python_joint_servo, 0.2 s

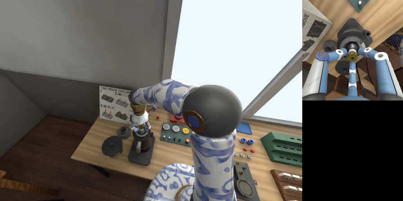R joints -38 20 11 110 -5 51 -142, 347 308 260, 1 -1 -100, -97 -25 -1, 34, tips 0 -25 146, 21 12 146, -22 12 146. Torso joints 580. Base. Camera 19 170 846, 68 16 -71, 23 -97 0
arm.servo_j([-0.665, 0.342, 0.193, 1.911, -0.095, 0.895, -2.485])
arm.gripper.move(0.034)
arm.move_thumb(0.000, -0.025, 0.146)
arm.move_index(0.021, 0.012, 0.146)
arm.move_middle(-0.022, 0.012, 0.146)
torso.move(0.580)
base.move(0.000, 0.000, 0.000)

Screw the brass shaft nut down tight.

arm.servo_j([-0.665, 0.342, 0.193, 1.911, -0.095, 0.895, -2.484])
arm.gripper.move(0.025)
arm.move_thumb(0.000, -0.020, 0.146)
arm.move_index(0.018, 0.010, 0.146)
arm.move_middle(-0.018, 0.010, 0.146)
